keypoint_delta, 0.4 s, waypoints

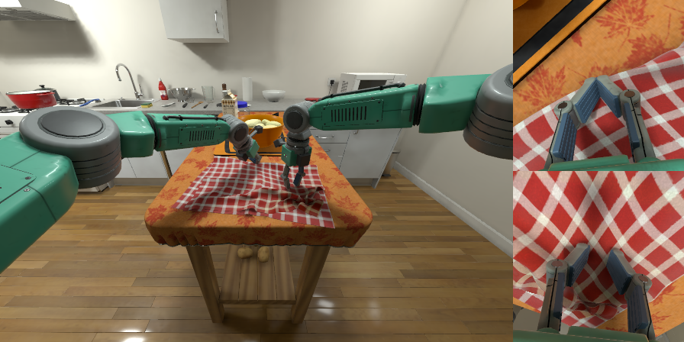R 118 334 460, 0 100 0, 93 0 37, 23. L -1 338 624, 33 79 52, 85 -1 -53, 0. Base. Head 0 32. Camera 1256, 0 53 85, 100 0 0

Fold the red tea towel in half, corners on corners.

R502473493486500495512500506 L490474486500501500500501500 B500500500 E501500
